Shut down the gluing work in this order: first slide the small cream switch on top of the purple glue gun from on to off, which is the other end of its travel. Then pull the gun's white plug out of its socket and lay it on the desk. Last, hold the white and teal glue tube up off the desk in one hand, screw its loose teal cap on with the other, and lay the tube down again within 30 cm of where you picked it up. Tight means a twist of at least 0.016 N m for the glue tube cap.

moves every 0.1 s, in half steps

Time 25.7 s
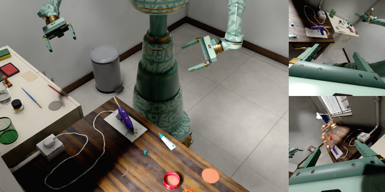C545 R401679524542525413411531466110e402625628 L537693512408540498481460590110e601647581

R500500500500500500460 L500500500500500500460
R510504492508504491460 L507502496497504497460
R525512479518510479460 L520504489491508492460
R538520468528514470460 L534508482487512485466
R546524462534518463460 L545510477483516480500
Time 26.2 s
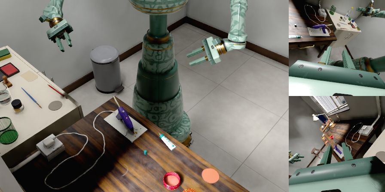C545 R405681520540530414415546476032e400625626 L541694510411545500483466593036e603646578

R550526460537520460468 L548512474480520479500
R550526460539520460500 L549512471479522480500
R550528460539520460500 L549512471478522478500
R552526460537522458500 L550512473480520477500
R551526462537524460500 L552512472480520477500
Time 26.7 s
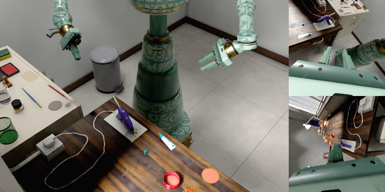C545 R421689508539546420440579516000e391622612 L555698502423564506498488599036e606641569

R551526462538526462500 L553510470480520479500
R548526461537530465500 L551510470480522479500
R548526461537532465500 L550512473482524478500
R549526463537532465500 L553512474485526480500
R549528465537532467500 L552512472487526481500
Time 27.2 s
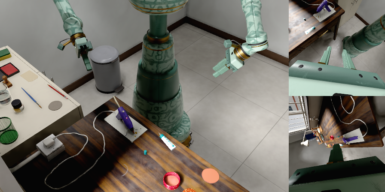C545 R434696497535559427478581555000e387621590 L569701495438578510519503598036e607637560

R551528464537530467500 L550512473487528481500
R551526462537532467500 L550510473487528479500
R551526462536534469500 L551510470487528479500
R551526464535538472500 L552510472487528479500
R553524463533540472500 L550508473487526481500
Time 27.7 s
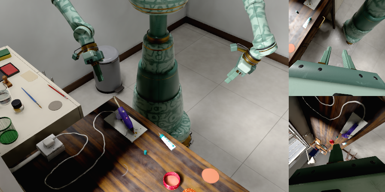C545 R448704487533571438521558578000e393624571 L583704487456589514545509589036e604631549

R553524462534542474500 L547508476490524482500
R551524462534542474500 L537506479491520486500
R551524462534542474500 L527504485494514489500
R549526465532542477500 L514502491496508493500
R546526468530542477500 L506502498
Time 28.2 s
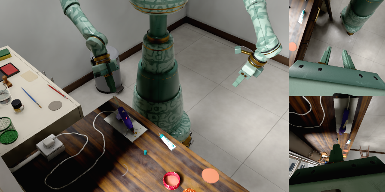C545 R461711477529582450561524575000e407632559 L590705483467593514558509581036e602627543

R535532478529540480500
R519538487526536483500
R508540497521530487500
R500536500516526491500
R499524503511518494500
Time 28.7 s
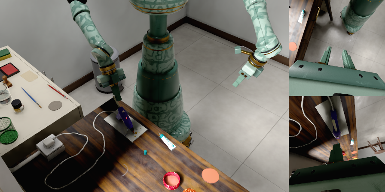C545 R465721474527587459582501557000e420636552 L590706483467593513557509581036e602627543

R499510503
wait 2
L500498500
hold
R500498500e496508501 Le504510505
Re491514503 Le509520508
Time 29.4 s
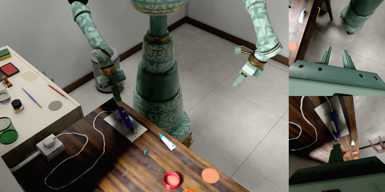C545 R465721474527587460583500556000e421637552 L590706483467593513557509581036e602627543

Re487518504 L501498502e514526510
Re484520503 Le516526511
R500498500e482522502 Le518530511
Re480526502 L500498500e520532510
Re478528503 Le521534508
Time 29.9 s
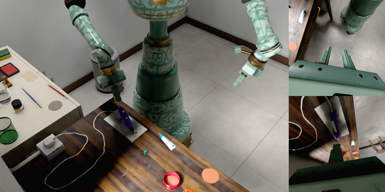C545 R465721474527587460583500556000e417643553 L590705483467593513557509581036e606635546

Re477530501 Le521536508
Re477530501 Le521536508
Re479532501 Le521536506
Re480532498 Le520534504
Re480530498 Le520534502
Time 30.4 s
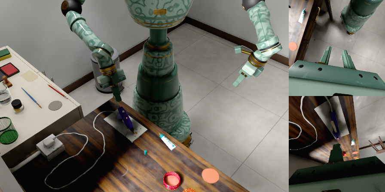C545 R465721474527587460583500555000e411651554 L590705483467593513557509581036e612644548

Re482530497 L500498500e519532500
Re484530497 Le517530501
Re484528497 Le516528499
R500500500e485528494 Le516528499
Re485528494 Le516526497
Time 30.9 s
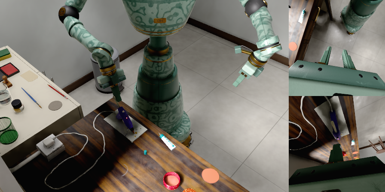C545 R465721474527587460583500556000e406659553 L590705483467593513557509581036e617652548

Re488524496 Le514522498
R500500500e490518495 Le512516498
Re492514496 Le508512497
L498502501
R500502500e497508499 L500502500e504506499
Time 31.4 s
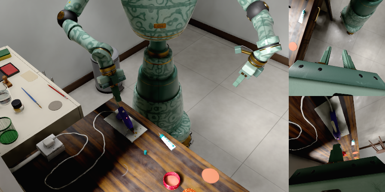C545 R465721474527587460583500556000e404663552 L590705483467593513557509581036e620657547

hold
hold
hold
R501500502
hold
R502502499
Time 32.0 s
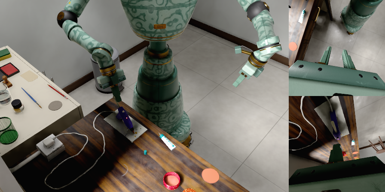C545 R465721474527587460583500556000e404664552 L590706483467593513557509581036e620657547

R510518492
R518532485
R520536485
R516532486
R511526490500502500500
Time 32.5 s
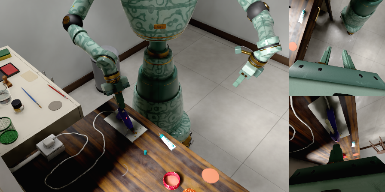C545 R469729471527588460583500556000e410667549 L590706483467593514557509581036e620657547

R504520494
R503516497
R502514499
R502512499
R501510497
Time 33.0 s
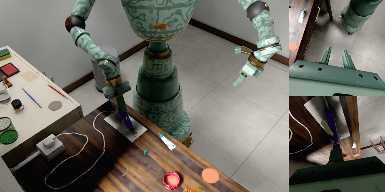C545 R470733469527587459584500555000e413669549 L590706483467593513557509581036e620657547

R501510497
R500510500
R500508500
R499508498
hold
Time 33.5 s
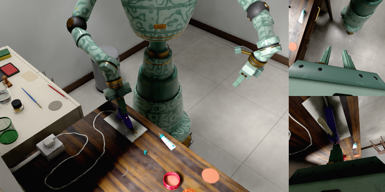C545 R470734468527587460584500555000e414669548 L590706483467593514557509581036e620657547

hold
R501488497
R503476495
R501458491499498503500
R494448489497494505500
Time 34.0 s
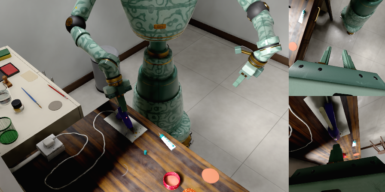C545 R471728467526588459583501556000e414668547 L590706483467593513557509581036e620657547

R473446488496486512500
R454452488496480518500
R448458488494478521500
R453464490496478520540
R462476494497484516540
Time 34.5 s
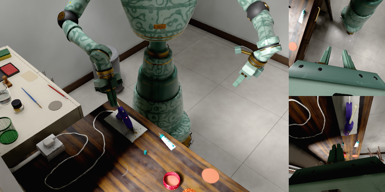C545 R459717464519589459571516569019e407661544 L590706483467593514557509581036e620657547

R475484496497490509540
R489492499499494504526
R496496499
hold
hold
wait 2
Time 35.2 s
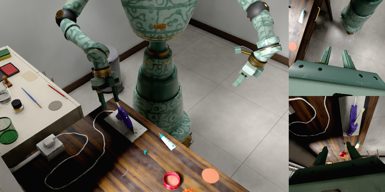C545 R457716463518590459567519571060e405659544 L590706483467593514557509581036e620657547

R509504510501506496460
R518508517503512491460
R526514527503516484460
R532518532504520482480
R534520533504522482500
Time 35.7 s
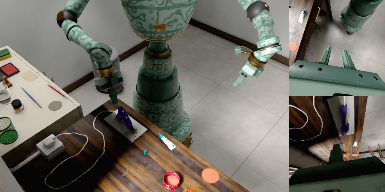C545 R461718467521589460575512565000e405662547 L590706483467593514557509581036e620657547

R533520529504520482500
R527532517504512486500
R518540504502506493500
R511538496
R507530496
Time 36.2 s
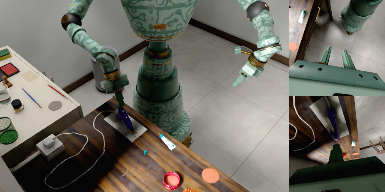C545 R468727471526588460583500555000e409667550 L590706483467593514557509581036e620657547

R503524497
R501520497
R501516497
R500512500
hold
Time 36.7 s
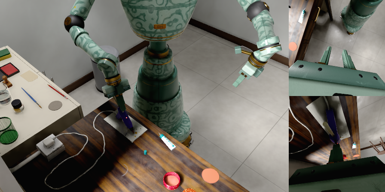C545 R469732471526588460583501556000e412669549 L590706483467593514557509581036e620657547

hold
R500498500
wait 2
R500500500
R500502500
R500504500
R502506499
R501510497
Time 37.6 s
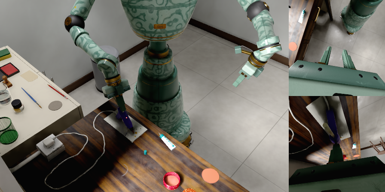C545 R469733471526587459583501555000e412669549 L590706483467593513557509581036e620657547

R501512497
R503514497
R501516497502500499500
R502516499
R501510497
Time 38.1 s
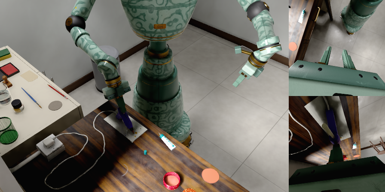C545 R469734470527587459583500555000e413669549 L590706483467593513557509581036e620657547

hold
R503508497
hold
R501508497
hold
hold
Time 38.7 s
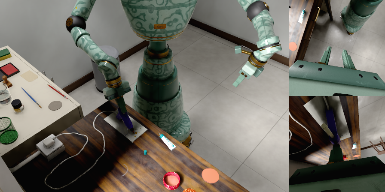C545 R470734470527587459583500556000e413669549 L590706483467593513557509581036e620657547

R501502497
R503498497
hold
R501502497
R501506497
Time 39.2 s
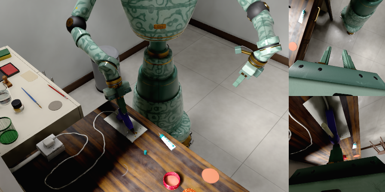C545 R470734469527588460583500555000e414669548 L590706483467593514557509581036e620657547

R501508497
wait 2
R502502499
R502494499
R503488497
R504478492
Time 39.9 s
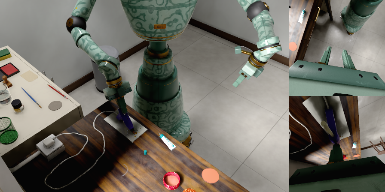C545 R471733468527588460583500555000e414669548 L590706483467593514557509581036e620657547

R499464492499498503500
R492450490497496505500
R473448488496488512500
R454452488496480518540
R448458488494476521540
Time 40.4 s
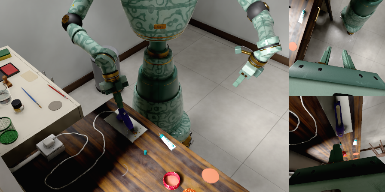C545 R467723466524588459579507560000e410664545 L590706483467593514557509581036e620657547

R453466490496478518540
R464476493497484516529
R475482496497490511500
R489492497
hold
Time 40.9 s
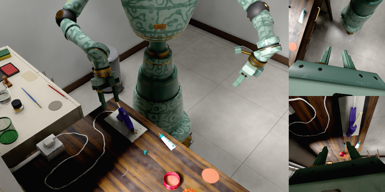C545 R457716463517590459568519571060e405659544 L590706483467593514557509581036e620657547

hold
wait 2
R498498501 L501498502
Re495500497 Le504504499
hold
R501498502e492510496 L498498501e506510498
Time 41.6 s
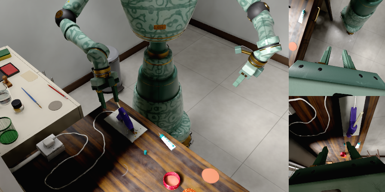C545 R457716463517590459568519571060e405659544 L590706483467593514557509581036e620658547

Re492514496 Le509512497
Re492518496 Le509514497
Re492516494 L500496500e511512496
R500498500e491518492 Le511514496
Re489520493 Le513516494
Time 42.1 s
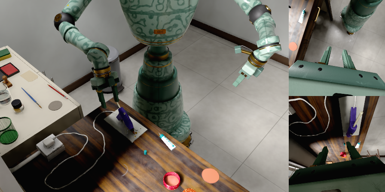C545 R457715463517590459568519571060e402663543 L590705483467593513557509582036e623661547

Re489522493 L500498500e513518494
Re489522491 Le515518493
Re489524491 Le515518493
R500498500e490526489 Le516518492
Re490526489 Le516520491
